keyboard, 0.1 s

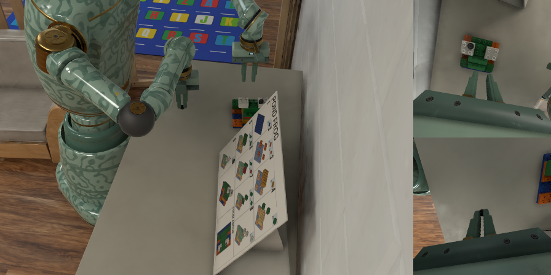R -80 968 1103, 0 100 0, 100 0 5, 8. L 134 894 1148, 1 100 -1, -100 1 2, 19. Base. Camera 1790, 0 71 70, 100 0 0

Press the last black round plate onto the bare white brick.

R> d18 r7 s11 x8 L> a14 r2 w18
